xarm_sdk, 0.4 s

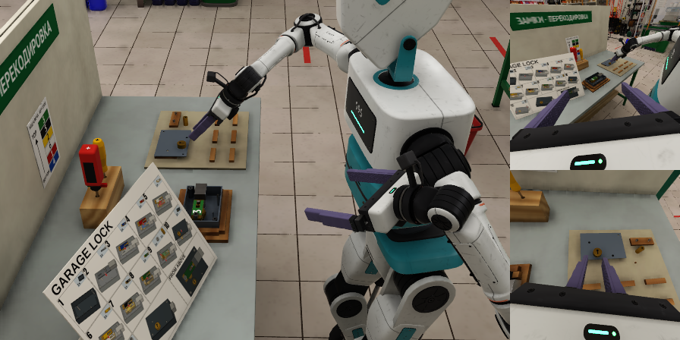R 509 -404 79, 60 -24 -77, -37 -93 0, 34. L 274 247 319, 53 -75 -41, -78 -62 13, 128. Base. Camera 573 1113 1043, -13 -80 -59, -99 16 0
right.set_servo_cartesian([509.4, -403.7, 78.8, -180.0, -39.9, -21.8])
right.set_gripper_position(223)
left.set_servo_cartesian([274.2, 247.3, 319.3, 162.8, -64.8, -35.8])
left.set_gripper_position(850)
base.move(0.0, 0.0, 0.0)

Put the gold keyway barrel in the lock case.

right.set_servo_cartesian([519.2, -502.7, 75.8, -179.9, -39.9, -25.5])
left.set_servo_cartesian([274.2, 247.2, 319.2, 162.8, -64.7, -35.8])
